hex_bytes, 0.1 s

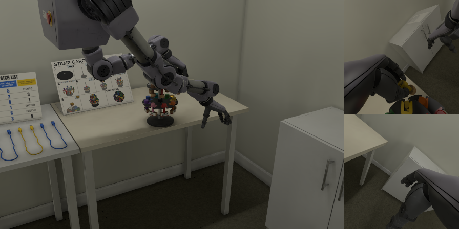R 201 717 1514, 0 100 0, 87 0 49, 96, tips 15 -12 123, 26 105 124, 5 106 125, -16 106 122, -40 102 103. L 36 577 1694, 0 100 0, -99 0 -16, 18, tips 15 -30 124, 22 -62 125, 5 -63 125, -12 -42 58, -28 -39 53. Base. Camera 1608, 0 41 91, 100 -1 0

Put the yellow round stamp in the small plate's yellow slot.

8008008008008008000008008008008008008008008008008008008008008008007E983B80781D7DF801F95800800800800800800800800800800800800800800800800800800
